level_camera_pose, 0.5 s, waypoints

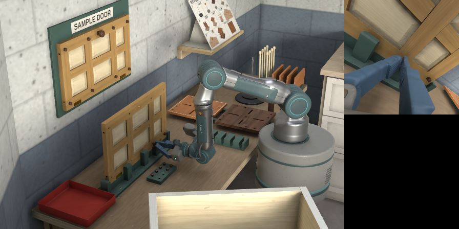R -72 1231 2255, -86 8 50, 44 -37 82, 3. Base. Camera 1310, 0 43 90, 100 0 0
R482808814414508550544463582003 B500500500

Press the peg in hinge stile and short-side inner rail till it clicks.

R478808816412510547541463583006
